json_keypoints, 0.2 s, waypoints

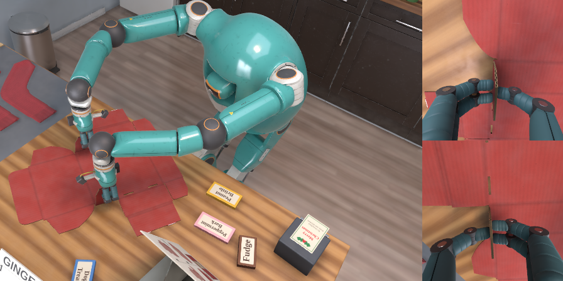R 625 -123 43, 0 -1 -100, 20 98 0, 0, tips 0 -11 129, 12 5 130, -12 5 130. L 672 107 42, -1 -1 -100, -21 -98 1, 0, tips 0 11 129, 12 -5 130, -12 -5 130. Base. Camera 1001 817 1128, -50 -48 -72, -77 63 12
{"right": {"points": [624.7, -122.5, 163.1, 623.1, -132.9, 43.2, 627.1, -113.3, 43.1], "thumb": [0.0, -10.6, 128.7], "index": [11.5, 5.1, 130.0], "middle": [-11.5, 5.1, 129.9]}, "left": {"points": [673.2, 108.4, 161.6, 670.4, 97.4, 41.7, 674.6, 116.9, 41.4], "thumb": [0.0, 10.5, 128.9], "index": [11.5, -5.3, 130.0], "middle": [-11.5, -5.0, 130.4]}, "base": [0.0, 0.0, 0.000]}

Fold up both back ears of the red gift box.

{"right": {"points": [652.6, -119.7, 165.1, 652.6, -130.2, 45.2, 653.8, -110.2, 45.1], "thumb": [0.0, -5.4, 125.7], "index": [11.5, 1.6, 127.8], "middle": [-11.5, 1.6, 127.8]}, "left": {"points": [665.2, 114.6, 161.6, 664.0, 103.5, 41.7, 665.4, 123.4, 41.5], "thumb": [0.0, 5.5, 126.6], "index": [11.5, -0.7, 127.4], "middle": [-11.5, -0.1, 127.6]}, "base": [-0.3, 0.0, 0.000]}
